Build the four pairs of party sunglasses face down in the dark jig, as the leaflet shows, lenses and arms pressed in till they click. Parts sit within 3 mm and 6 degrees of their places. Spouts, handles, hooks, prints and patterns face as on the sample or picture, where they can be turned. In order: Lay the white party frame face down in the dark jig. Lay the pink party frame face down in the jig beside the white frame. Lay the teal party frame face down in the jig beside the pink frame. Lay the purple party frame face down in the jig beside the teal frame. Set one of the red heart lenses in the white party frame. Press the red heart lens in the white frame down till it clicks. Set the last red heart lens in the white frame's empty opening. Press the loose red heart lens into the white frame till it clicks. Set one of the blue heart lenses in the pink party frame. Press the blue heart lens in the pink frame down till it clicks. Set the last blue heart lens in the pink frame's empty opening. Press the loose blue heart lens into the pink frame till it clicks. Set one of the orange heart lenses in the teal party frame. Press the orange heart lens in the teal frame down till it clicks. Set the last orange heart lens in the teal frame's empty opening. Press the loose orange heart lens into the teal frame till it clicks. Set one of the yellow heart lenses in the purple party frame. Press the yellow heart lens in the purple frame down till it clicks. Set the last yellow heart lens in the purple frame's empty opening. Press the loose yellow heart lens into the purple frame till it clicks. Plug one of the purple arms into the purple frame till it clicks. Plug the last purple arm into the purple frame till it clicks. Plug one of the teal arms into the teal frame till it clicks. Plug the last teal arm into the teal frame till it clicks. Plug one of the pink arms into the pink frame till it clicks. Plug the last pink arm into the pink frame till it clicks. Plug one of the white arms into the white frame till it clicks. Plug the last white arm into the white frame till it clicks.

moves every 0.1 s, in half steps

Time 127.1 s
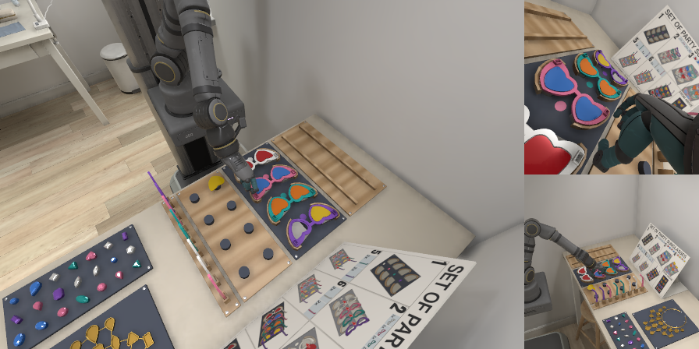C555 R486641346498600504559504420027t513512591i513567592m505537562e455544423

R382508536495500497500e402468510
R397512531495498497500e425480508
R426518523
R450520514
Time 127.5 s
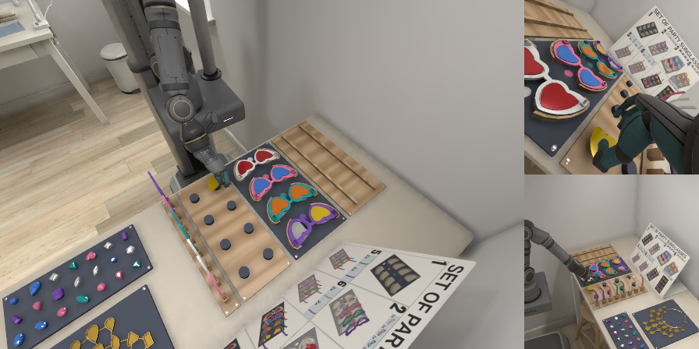C555 R468642351500600501560501420027t513512591i513567591m505537562e441540424

R472518506498500500500
hold
hold
hold
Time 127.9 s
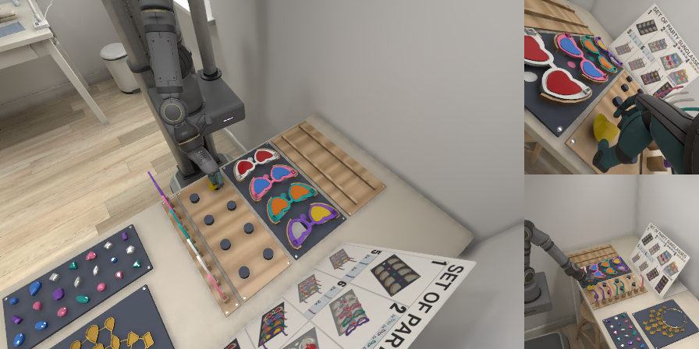C555 R465645352500600500560500420027t513512591i513567591m505537562e441540423

hold
hold
R502508500
R502516498502500502500
R502520498
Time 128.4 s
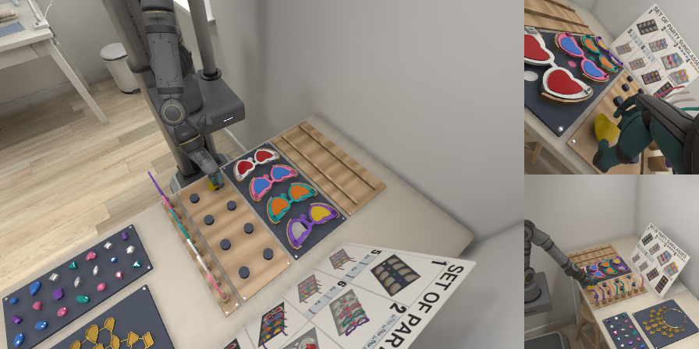C555 R465646352500600500560500420027t513512591i513567591m505537562e442540423

R500516498
hold
R498504500
hold
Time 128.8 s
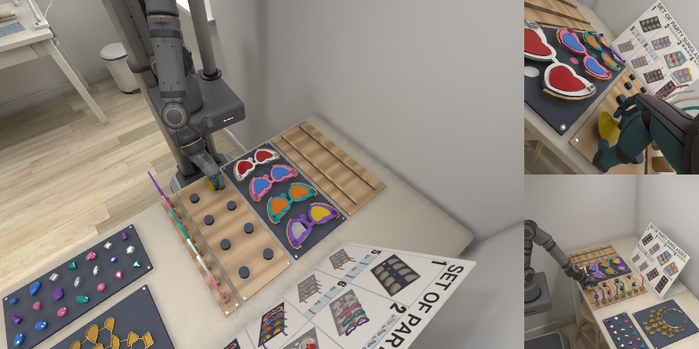C555 R465647352499600500560501420027t513512591i513567591m505537562e445541421

Rt500503500i500497500
Rt501505500i501495500
hold
Ri501495500
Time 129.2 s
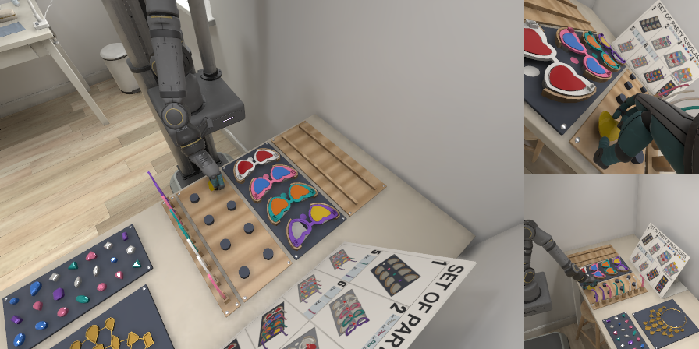C555 R465648352499600501560501420022t514515591i514563591m505537562e445541421

Rt500502500i500495500
Rt499498500i500499500
Rt499501499i500497499m500500499
Rt500503499i501497499m500500497
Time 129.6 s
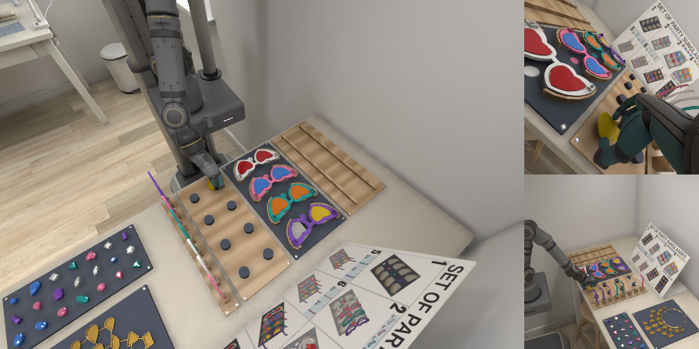C555 R465648352499600500560501420022t513515591i514561591m505537562e445541421

hold
R500494498t501506499i501495499m500500497
R502486498m500500497
R510474492i500494498
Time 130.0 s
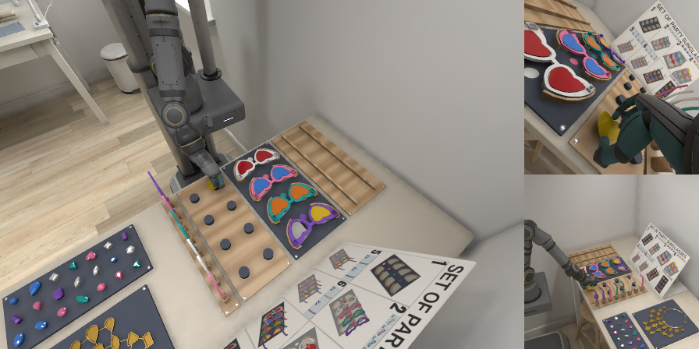C555 R465646352499600501560501420021t514515591i514561592m505537558e444541422

R522468484m500500497
R548472467
R576478449
R598488435t500505498i501494498m500500498
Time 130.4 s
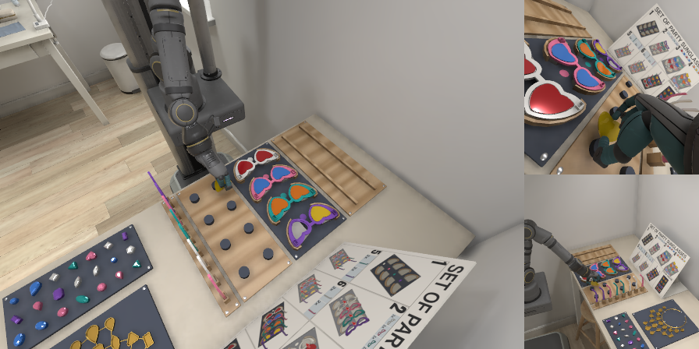C555 R473642347499600501560501420021t514515591i514561592m505537555e445541422

R612494428
R618498425
R621500424498500498500m500501498
R621500424e595570469
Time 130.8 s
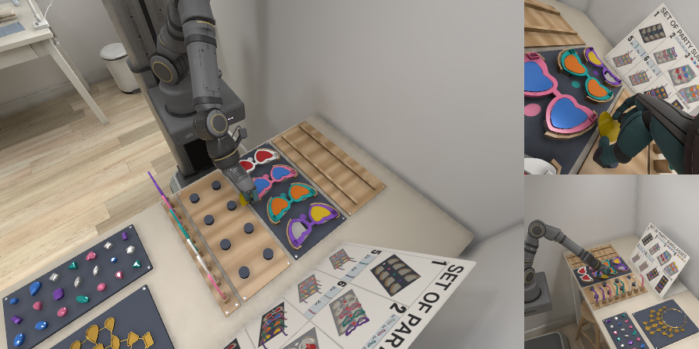C555 R492642335499600501560501420021t514515591i514561592m505537553e461548417

R621500422
R621500422
R619502423
R609504429
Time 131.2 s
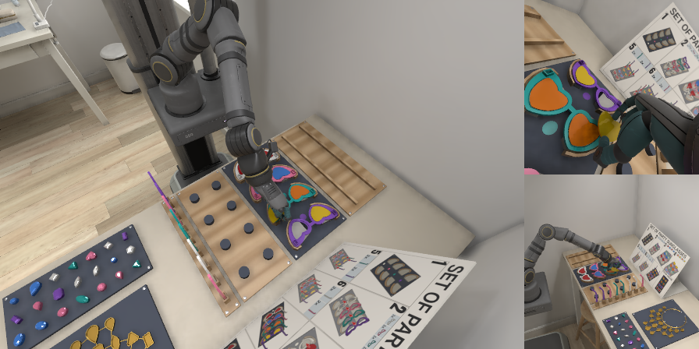C555 R509642325499600501560501420022t514515591i514561592m505538552e474561412

R595508439
R571514454
R548516467
R525512481
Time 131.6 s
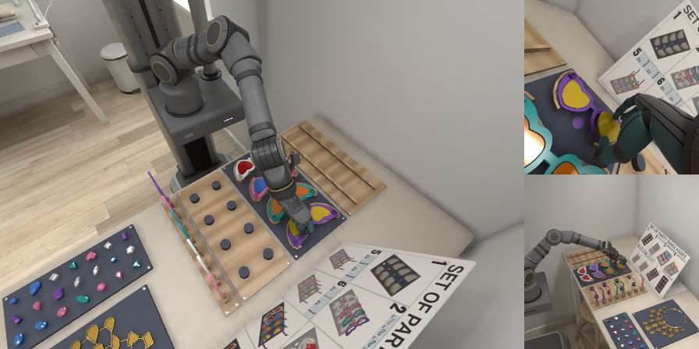C555 R523644316499600500560501420022t514515591i514561592m505538552e480573406

hold
R503502497
hold
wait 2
R498506500500498500500t499506498i501492497
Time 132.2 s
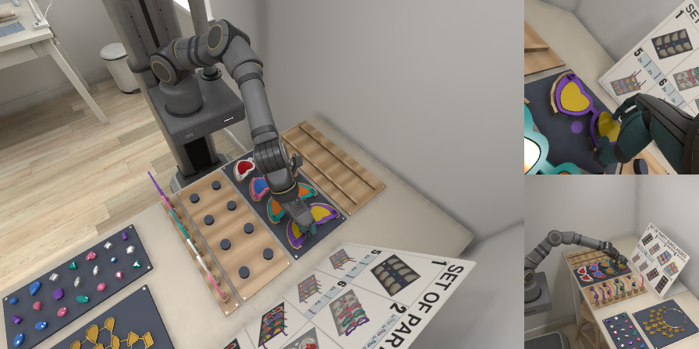C555 R524645315500600500560500420022t514515591i514561592m505538552e480575405

R498512500500496500500t499507498
R498516500
R498514500t500505499i501494498
R498510500t500502500i500498500
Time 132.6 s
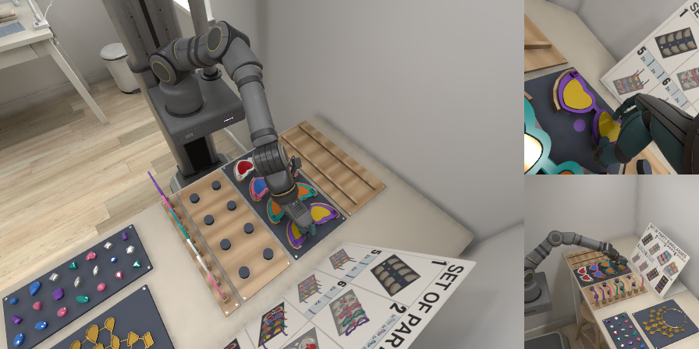C555 R524647316500600500561500421022t513515591i514561592m505538552e480575404

Rt500499500i500501500
Rt500498500i500502500
Rt500497500i500503500
Rt500498500
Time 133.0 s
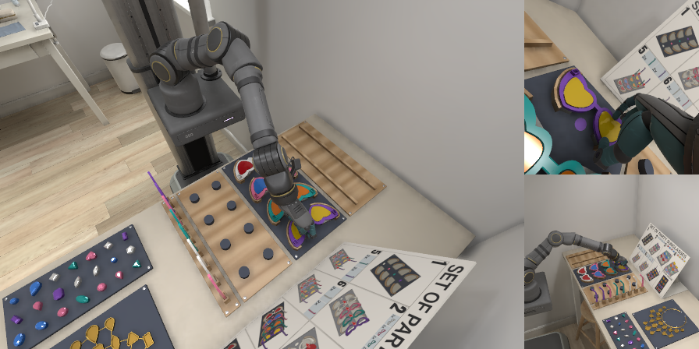C555 R523648316500600500561500421024t513514591i514563592m505538552e480575404

Rt500498500i499503500
R498496500t500494501i499509501m500499503
R498490502t500499500i499506500m500499505
R492476507507500504500t499495502i499511503
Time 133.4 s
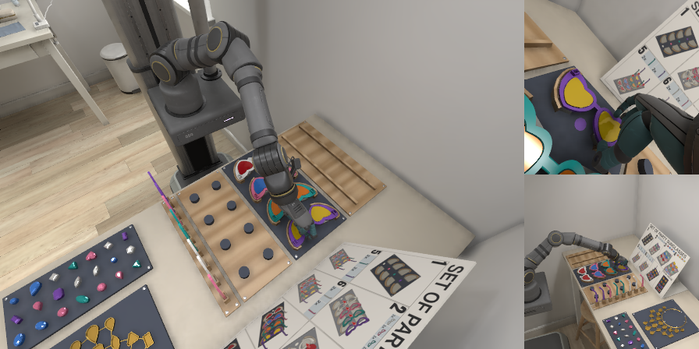C555 R523647316500600500561500421030t513510592i513568592m505537554e480575404

R484464515514502509500t500492508i500511509m500500505
R473464529519504514500t499490510i500507510m500500505
R465474539521504517500i501504507e506486522
R470484533t500497503m500500503
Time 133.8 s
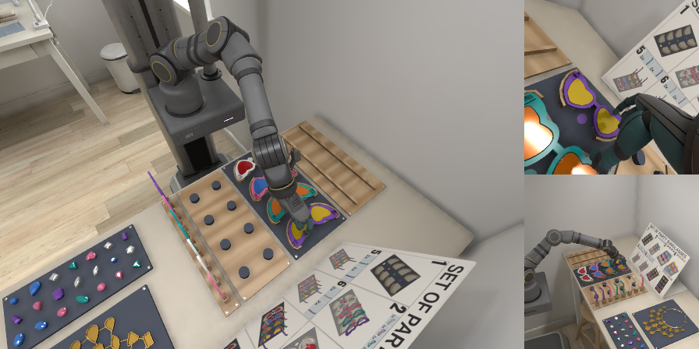C555 R520642320494599508560510420045t512501601i512580602m505537561e480573406

R480492518511502506500t500498501i500500501
hold
hold
hold
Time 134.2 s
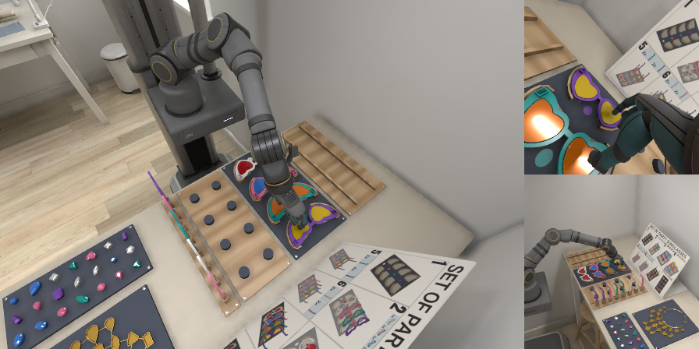C555 R518641322491599513559516421047t512499602i513580603m505537562e480572407

hold
R500506500
R500512500
R500520500
R500526500
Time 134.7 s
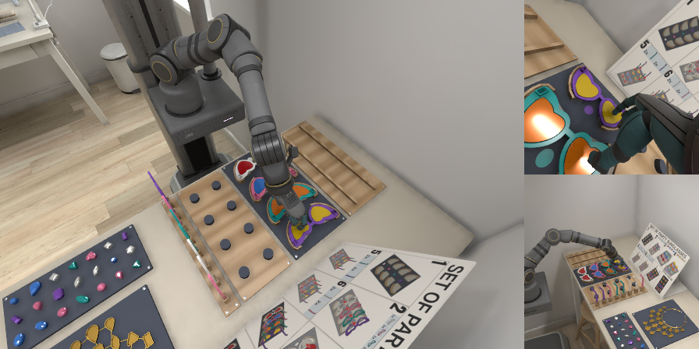C555 R518643322491599513559516421047t512499602i513579603m505537562e480573407

R500528500
R500534500
R498534502
R498532502503500505500i501502501
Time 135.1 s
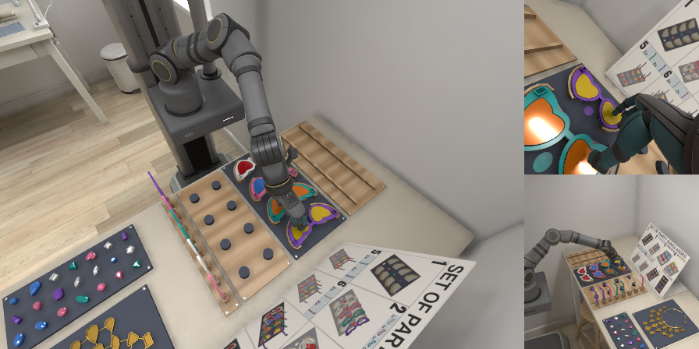C555 R518644322493599510559512420046t513499602i512577602m505537562e480573407

Ri501503501
hold
Ri501504501
hold
R498526502i501505501
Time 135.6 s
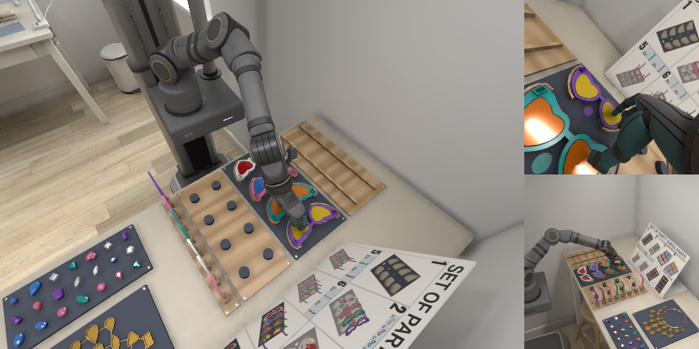C555 R518644322493599509559511420046t513499602i512577602m505537562e480572407

R498508502i501506502
R498490502
R498486502i501507501
hold
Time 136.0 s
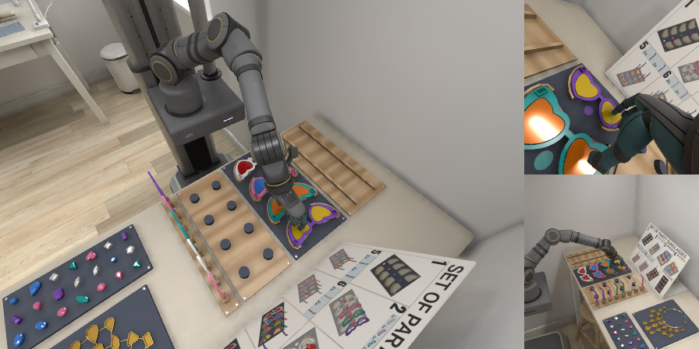C555 R518643322491599511559514420048t513499602i513582604m505537562e480572408

Ri501503499
Ri500498499
Ri499496499
hold
R498498500
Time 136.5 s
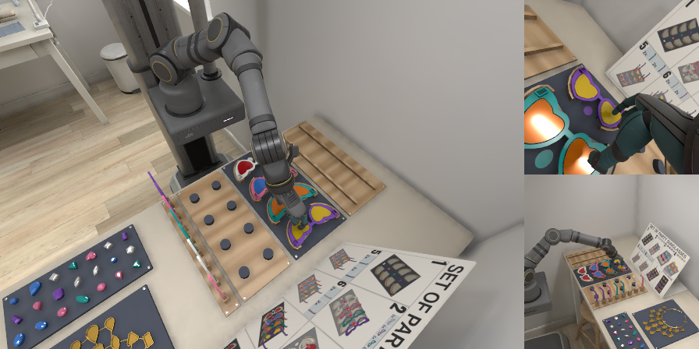C555 R518642322491599512558516420047t512499602i513580603m505537562e480572407

R498490500t499500500e502494500
R498476500e502480500
R498456500t500500501e502462500
R498440500t501500500e500448500
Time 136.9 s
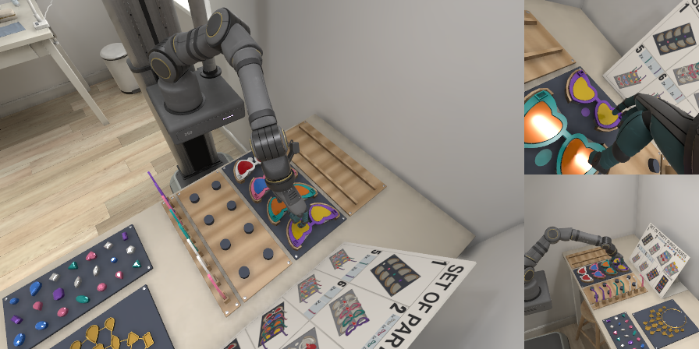C555 R518638322491599512558516420047t512499602i512580603m505537562e480570408

R498436500e500442500
R500434500e498440500
R500440500e500444500
R498444500e500446500
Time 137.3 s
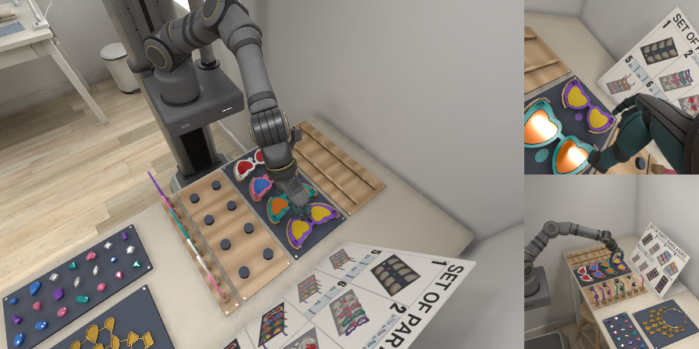C555 R518627322491599512559516420047t513499602i512580603m505537562e480560408

R498448500e500448500
R498452500e500450498
R498462500e503454497
hold
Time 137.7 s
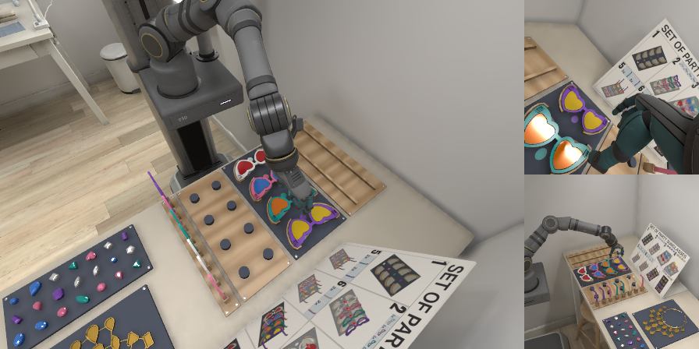C555 R518620322491599512558516420047t513499602i512580603m505537562e480552408

hold
hold
hold
hold
B506504500
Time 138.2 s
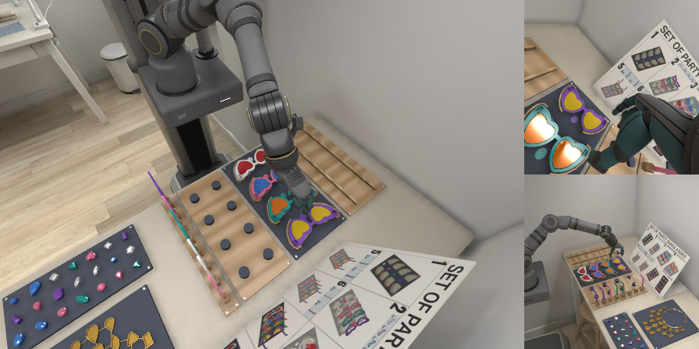C555 R518620322491599512558516420047t513499602i512580603m505537562e480550408

B515511500
B522516500
B520514500
R500500498 B510507500
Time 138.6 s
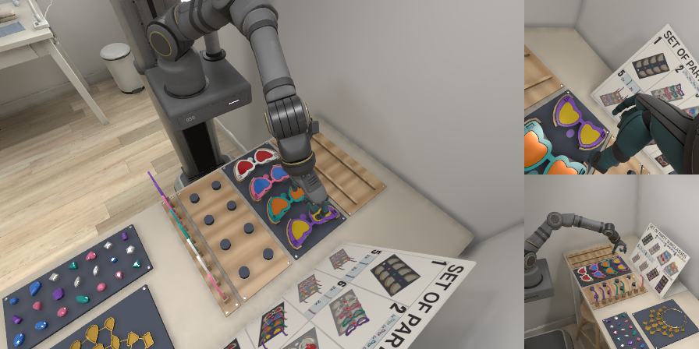C555 R527620318490599512558516420047t513499602i512580603m505537562e489550404

hold
hold
hold
hold
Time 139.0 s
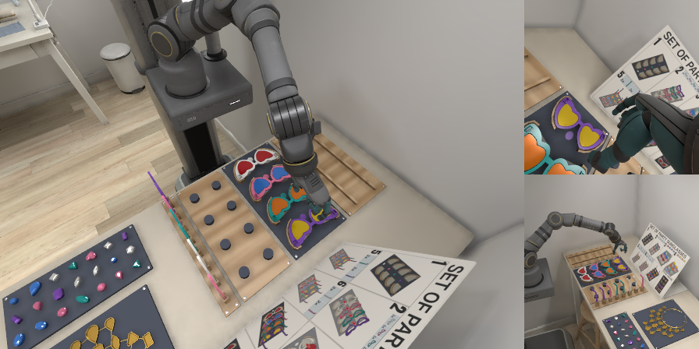C555 R526620318491599512558515420047t513499602i512580603m505537562e489550404

hold
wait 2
Rt500499501i500502501
Rt500496502i500505502
Rt500493501i500507501
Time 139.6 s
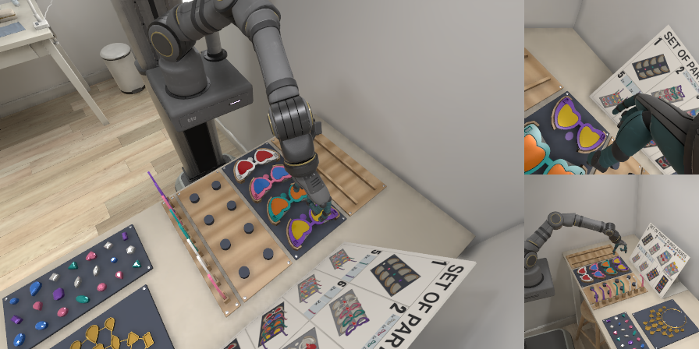C555 R526620318491599512558516420051t513496603i512584604m505537562e489550404

Rt500493500i501507500
Rt500494500
hold
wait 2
R476486509497516495500t500508501i500497501
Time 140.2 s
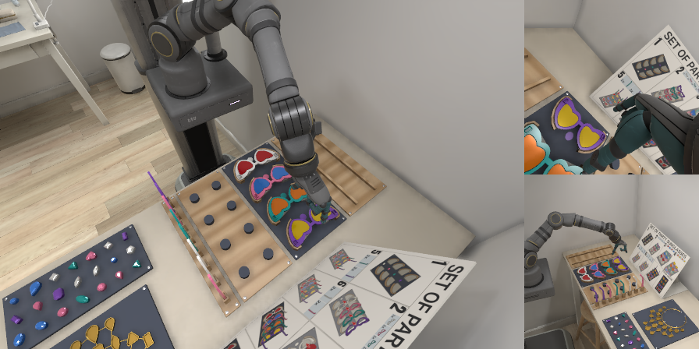C555 R527620318491599512558516420061t513489603i513589604m505537562e489550404

R452474516496530491500t500514502i499491502
R431462526492542488500t500516501i500489501
R422460528493548486500t500512500i500488500
R418464529493548486500t500510500i500489500
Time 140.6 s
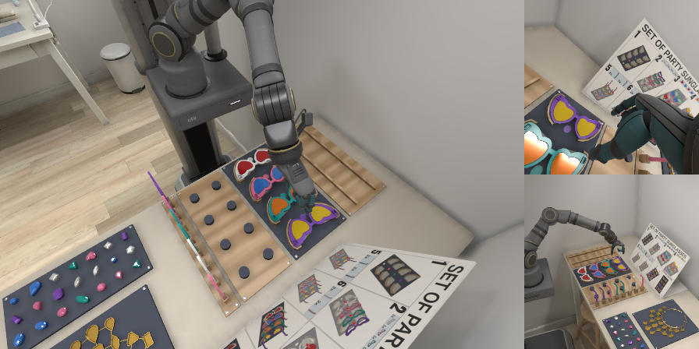C555 R518615321498599510543510410040t513505605i513578605m505537562e487542411

R414468527493550486500t500512500i500488500
R411478524492550488500t500515500i500487500e486464556
R409484521492550488500i500488500e489474553
R409492521492548488500t500509500i500488500
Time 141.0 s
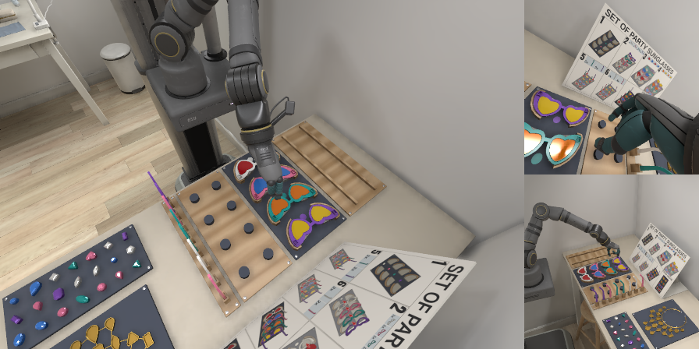C555 R505611325508600505518503402018t513519605i513563605m505537562e484535421

R408494519493548486500t500500499i500498500
R408496519493550486500t500505499i500493499m500500499
R408498517493550486500t500503500i500496500m500500501
R408498517492550488500t500502500i500497500m499500500
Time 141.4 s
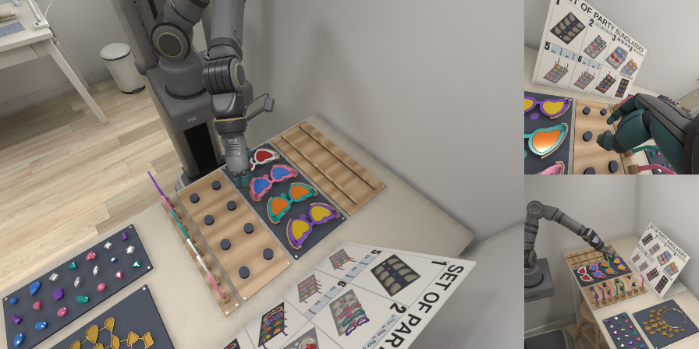C555 R493610328516599498494499400011t513523604i513557605m505537562e482532427

R408498517492548488500t500505499i500494499m500500499
R410498519492548488500t500499500i500499500m500500501
R410498519493550486500t500503499i500496499m501500500
R410498519493550486500t500499501i500501501m500500501e519516527
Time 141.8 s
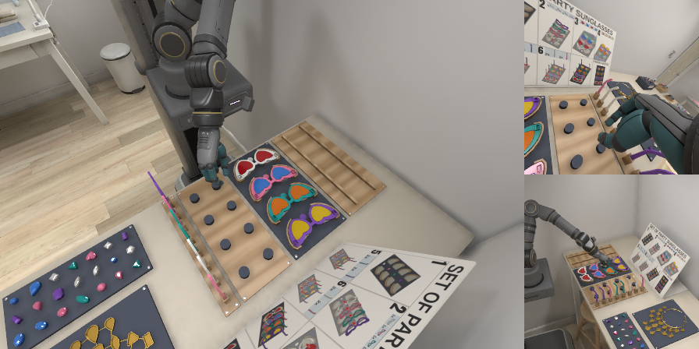C555 R477610331522597488465496407006t513526604i513553605m505536562e481531431

R410498517493550486500t500502500i500498500e522520521
R410498517492550488500t500506499i501494499m500500498
R410498517492550488500t500499500i500501500m499500500
R410498519492550488500m500500501
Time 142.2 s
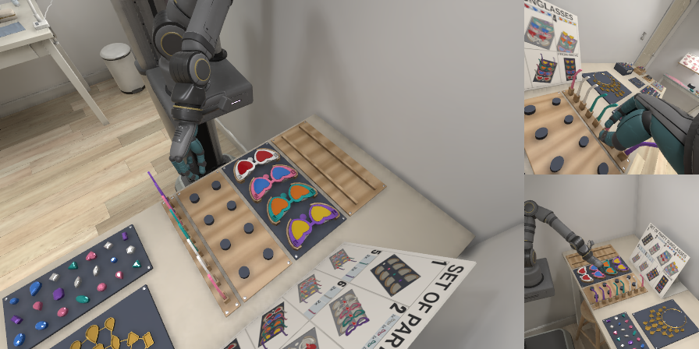C555 R463609333524594478440497420001t513529604i514549605m505536561e485535434

R410498519493548486500m500500501
R410498519493548486500
R408500519493548486500
R398504519494540490500
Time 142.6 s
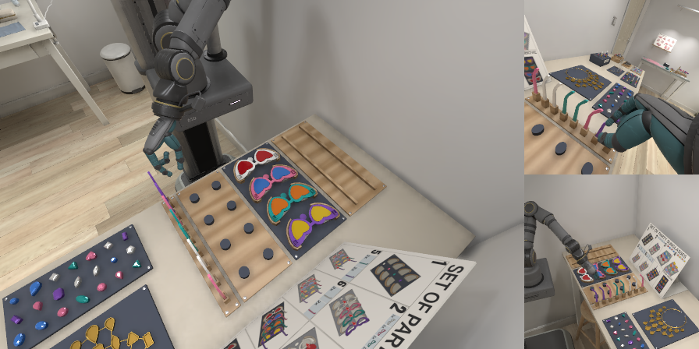C555 R448609336524591467421499439007t513525604i513553605m505537563e487537434

R394510518495530493500
R414528512
R443550508500508498500
R469566503504504501500e338408434
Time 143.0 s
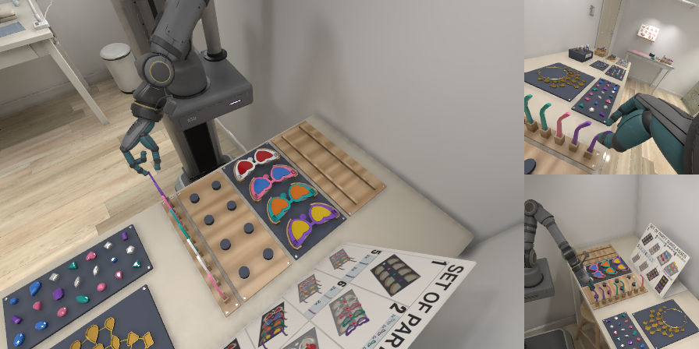C555 R434612338523590463414501449007t513525604i513553605m505537563e477528427

R484568499502502502500e345432430
R501564486498500502500
R514560474
R520554474
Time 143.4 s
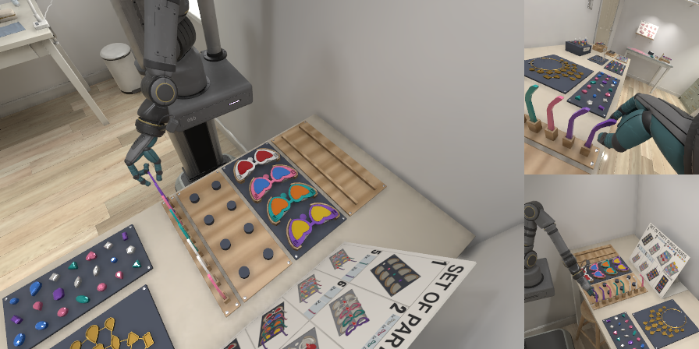C555 R432623337521590463413500450007t513525604i513553605m505537563e458520415

R517546479
R511530488
hold
hold
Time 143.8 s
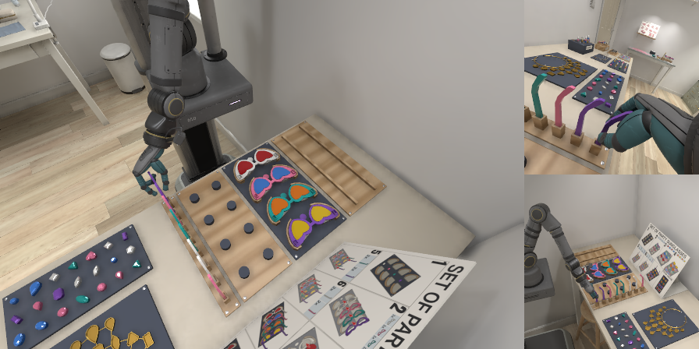C555 R435629334522590462414500450007t513525604i513553605m505537563e460523409

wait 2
Rt500502500i500498500
Rt500504500i500496500
Rt500504500i500495500
Rt500504500i501495500
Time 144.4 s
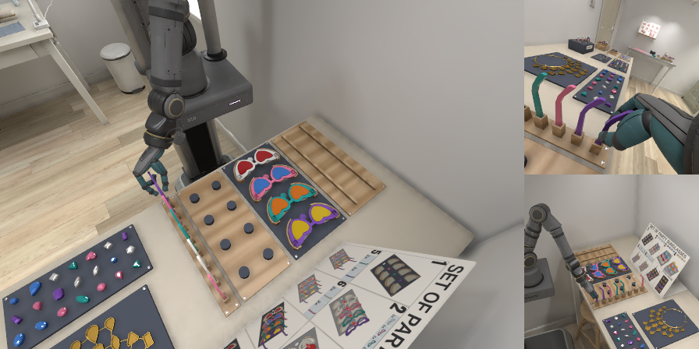C555 R435629334522590462414500450003t513528604i513550605m505536562e459523408

Rt500504500i501495500
Rt500504500i501495500
Rt499504500i500495500
Rt499500500i500497500
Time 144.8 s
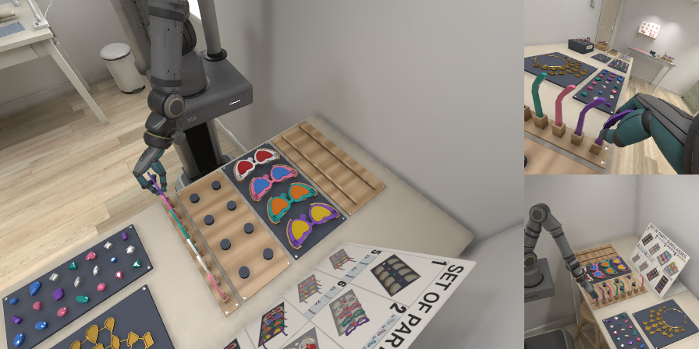C555 R435629334522590462414500450000t513531605i514546606m505536562e459523408

Rt500504499i500495498m500500499
Rt501506498i501494497m500500497
R500498498t501509498i501493498
R500486498m500500497
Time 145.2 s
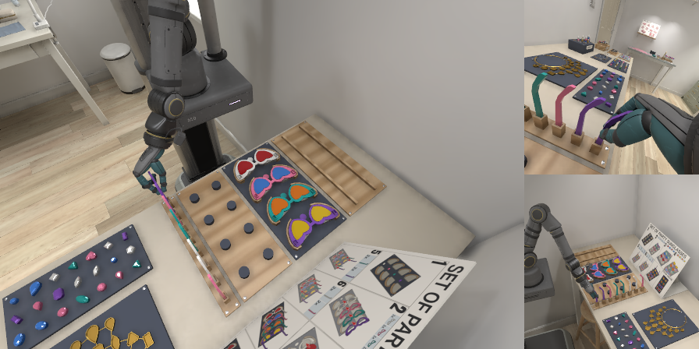C555 R435629334522590462414500450000t513532605i514545606m505537560e459523408

R500470498m500500497
R500452500t501507498i502492497
R500440502502500500500
R505434505502500498500i501493497m500500498
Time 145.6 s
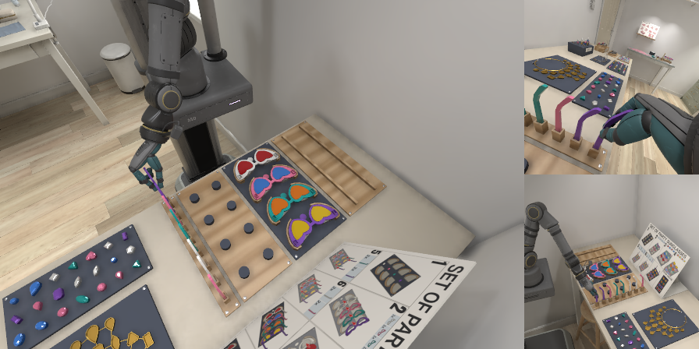C555 R434623335522590463413500450000t513532605i515544606m505537557e461522414

R536436514e659574596
R571442523496498499500e683614619
R608454523e666640630
R628474513e627646615
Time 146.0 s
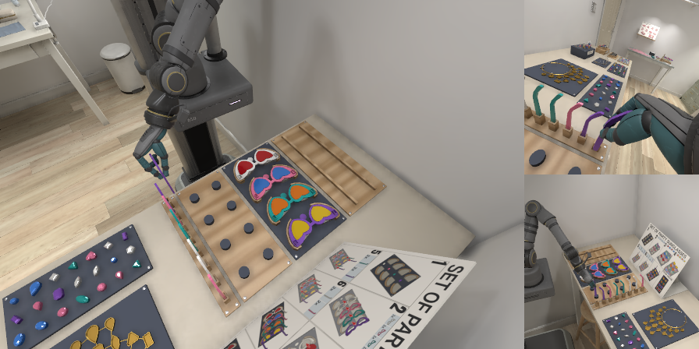C555 R443615338522590463414501449000t513532605i514545606m505537556e486535431

R639490499
R641500490
R644506486
R645506484
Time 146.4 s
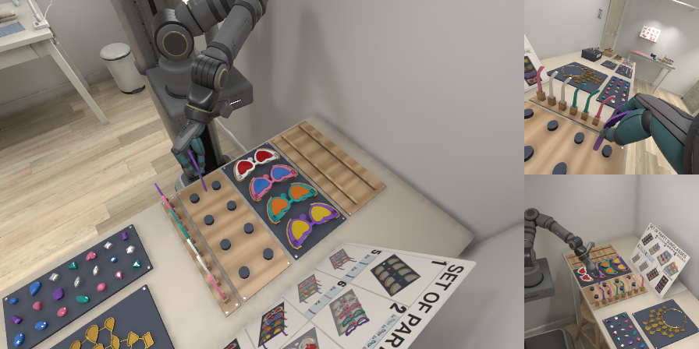C555 R465614338522590463414500449000t513532605i514545606m505537556e498556444

R645506482
R645506482
R645506480
R645506480e514556485
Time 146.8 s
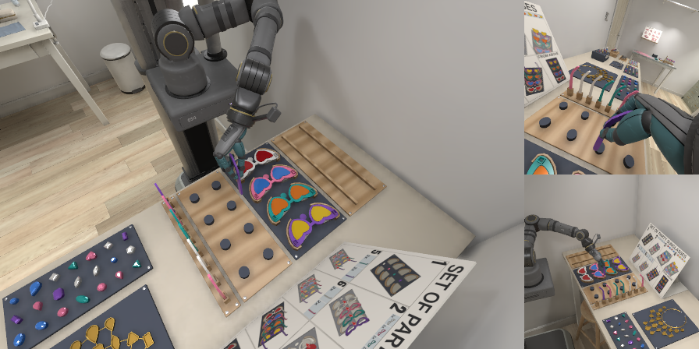C555 R486615335522590463414500449000t513532605i514545606m505537556e501567446

R645504480502500498500
R643504482
R643504482
R643504482
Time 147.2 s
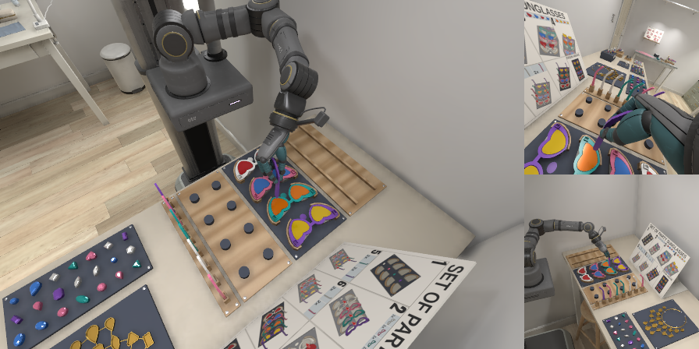C555 R512615333522590463413501450000t513532605i514545606m505537556e503574441

R645506480
R645506480
R633514482
R616520484
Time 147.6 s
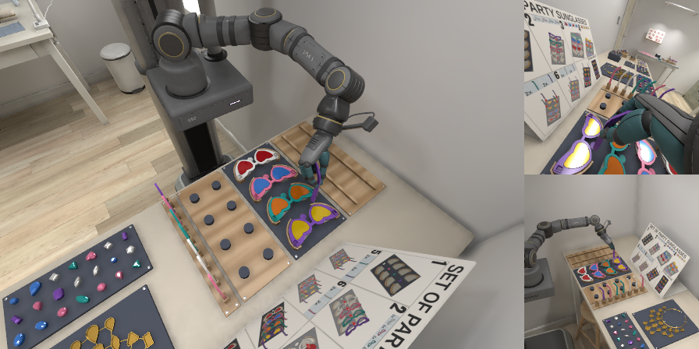C555 R535617330522590463413501450000t513532605i514545606m505537556e504578428

R582528489
R553530493
R527524498
hold
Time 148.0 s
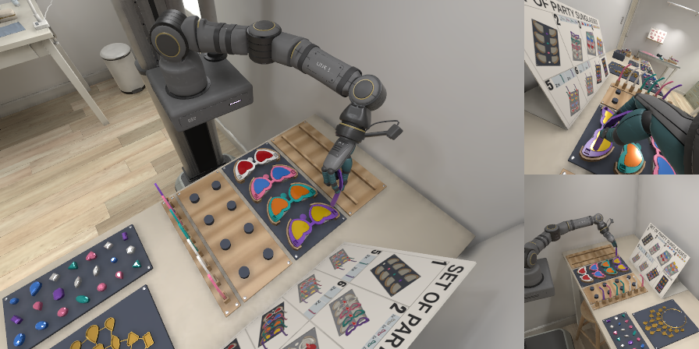C555 R546621329522590463413501450000t513532605i514545606m505537556e502580418

hold
hold
hold
R504502489502498500500
